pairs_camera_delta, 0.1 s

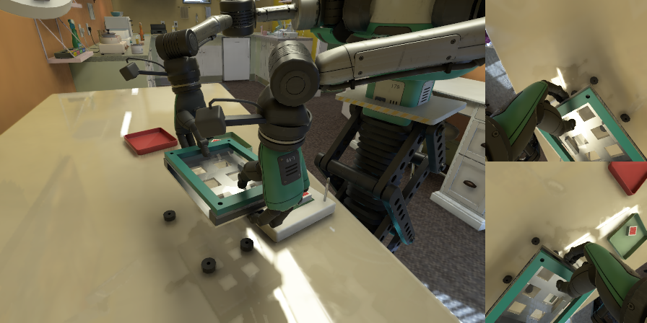R -86 -12 565, 47 87 -18, -37 37 85, 34, tips 15 23 125, 24 71 125, 6 72 125, -10 40 66, -21 39 59. L 11 60 441, -38 30 88, -42 -90 12, 35, tips 14 -22 125, 24 -71 126, 7 -72 126, -10 -40 66, -21 -39 60. Base. Camera 380, 1 -88 -47

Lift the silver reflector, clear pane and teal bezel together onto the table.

R: position x=-30 y=+21 z=-15 rotation rx=-0.1 ry=-0.2 rz=+0.5 grip=-15 thumb thumb_x=+0 thumb_y=+8 thumb_z=-1 index index_x=-1 index_y=-5 index_z=-1 middle middle_x=+0 middle_y=-6 middle_z=-2 ring ring_x=+0 ring_y=+0 ring_z=+0 little little_x=+0 little_y=+0 little_z=+0 | L: position x=-29 y=+22 z=-12 rotation rx=-0.9 ry=-0.3 rz=-0.3 grip=-15 thumb thumb_x=+2 thumb_y=-12 thumb_z=-2 index index_x=-1 index_y=+7 index_z=-2 middle middle_x=+0 middle_y=+8 middle_z=-3 ring ring_x=+0 ring_y=+0 ring_z=+0 little little_x=+0 little_y=+0 little_z=+0 | base forward=+0 left=+0 turn_left=+0.0
